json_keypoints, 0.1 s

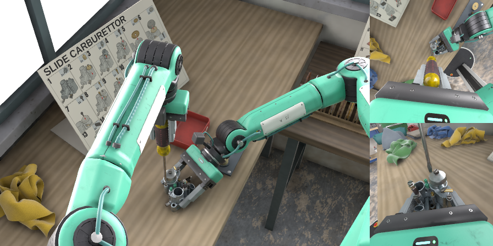R 561 -59 20, 26 85 -46, 96 -29 -1, 75. L 575 -42 264, -2 4 -100, -88 -47 0, 31. Base. Camera 139 433 1053, 40 -51 -76, -79 -61 -1
{"right": {"points": [529.8, -161.2, 76.1, 515.3, -45.5, 20.9, 606.0, -73.5, 20.0]}, "left": {"points": [577.1, -46.5, 384.3, 552.6, -54.2, 264.4, 597.3, -30.3, 264.4]}, "base": [0.0, 0.0, 0.000]}

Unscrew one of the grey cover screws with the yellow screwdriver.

{"right": {"points": [529.7, -161.1, 76.1, 520.0, -46.9, 20.5, 601.6, -72.1, 20.1]}, "left": {"points": [575.4, -47.2, 384.4, 565.3, -42.8, 264.5, 585.2, -42.0, 264.5]}, "base": [-0.1, 0.2, 0.000]}
